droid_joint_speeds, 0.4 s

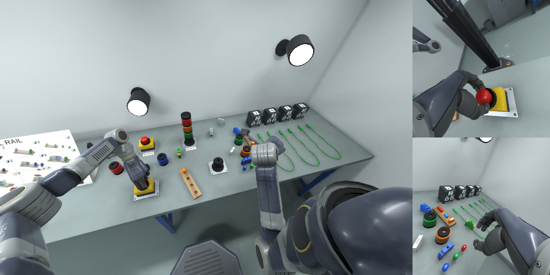R joints 39 5 -29 123 -33 -86 51, 424 -380 1012, 31 -15 -94, 36 -90 26, 28, tips 15 26 124, 24 68 125, 7 69 125, -10 40 66, -21 39 59. L joints 31 68 -89 50 99 -103 -134, 468 208 892, 0 0 -100, 91 41 0, 33, tips 15 -23 124, 24 -70 125, 7 -70 125, -10 -42 56, -22 -42 51. Torso joints 656. Base. Camera 112 -20 1517, 66 -17 -73, -25 -97 0

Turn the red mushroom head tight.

[0.00, -0.01, 0.00, 0.00, 0.00, 0.02, 0.00, 0.71, 0.000, 0.000, 0.000, 0.000, 0.000, 0.000, 0.000, 0.000, 0.000, 0.000, 0.000, 0.000, 0.000, 0.000, 0.000, -0.32, 0.12, -0.27, 0.04, -0.35, -0.22, -1.07, 0.81, 0.000, 0.000, 0.000, 0.000, 0.000, 0.000, 0.000, 0.000, 0.000, 0.000, 0.000, 0.000, 0.000, 0.000, 0.000, 0.003, 0.000, 0.000, 0.000]
